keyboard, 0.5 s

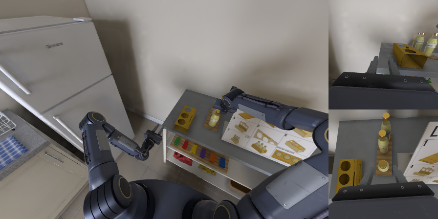R 361 507 489, 22 85 48, 91 0 -41, 56. L -27 644 459, 47 0 88, 88 -1 -47, 30. Camera 703, 0 72 70, 100 0 0

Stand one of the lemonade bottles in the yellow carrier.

R> d10 f39 w23
